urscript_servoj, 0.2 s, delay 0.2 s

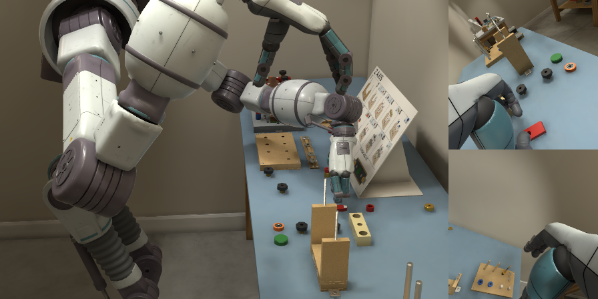R joints 32 70 34 117 69 -112 24, 470 -601 1352, 1 1 -100, 96 -26 1, 119, tips 21 -14 152, 30 130 154, 6 130 155. L joints 59 15 -54 84 68 -74 -45, 643 -127 842, -1 1 -100, 6 100 1, 17, tips 24 -32 133, 26 -84 135, 9 -54 93. Torso joints 529. Base. Camera 331 -1613 1696, 0 91 -42, 100 -2 -3
servoj([0.5670, 1.2196, 0.5999, 2.0345, 1.2067, -1.9586, 0.4250]) # right
rq_move(0) # right
set_thumb([0.021, -0.014, 0.152]) # right
set_index([0.030, 0.130, 0.154]) # right
set_middle([0.006, 0.130, 0.155]) # right
servoj([1.0212, 0.2579, -0.9416, 1.4687, 1.1851, -1.2911, -0.7804]) # left
rq_move(219) # left
set_thumb([0.024, -0.032, 0.133]) # left
set_index([0.026, -0.084, 0.135]) # left
set_middle([0.009, -0.054, 0.093]) # left
set_torso([0.529])
set_base([0.000, 0.000, 0.0000])

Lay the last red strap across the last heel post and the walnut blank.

servoj([1.0058, 0.2489, -0.9482, 1.4254, 1.1842, -1.2654, -0.8274]) # left
rq_move(218) # left
set_index([0.025, -0.085, 0.135]) # left
set_base([0.000, 0.000, -0.0001])
